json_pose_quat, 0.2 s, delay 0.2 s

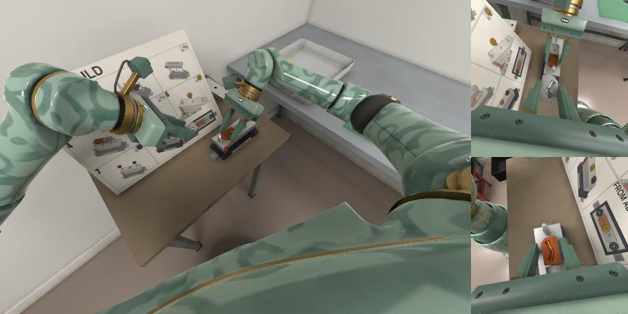R 493 -125 70, -24 60 -76, 93 37 0, 39. L 459 -4 173, 22 -61 -76, -94 -34 -1, 29. Base. Camera 171 -24 481, 48 -18 -86, -36 -93 0
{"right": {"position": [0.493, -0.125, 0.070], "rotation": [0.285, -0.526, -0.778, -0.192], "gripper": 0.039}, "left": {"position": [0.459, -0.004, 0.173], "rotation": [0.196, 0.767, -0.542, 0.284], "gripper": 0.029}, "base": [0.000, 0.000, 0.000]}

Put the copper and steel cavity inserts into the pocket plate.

{"right": {"position": [0.499, -0.132, 0.090], "rotation": [0.266, -0.563, -0.756, -0.201]}, "left": {"position": [0.459, -0.004, 0.174], "rotation": [0.197, 0.766, -0.541, 0.284], "gripper": 0.001}}
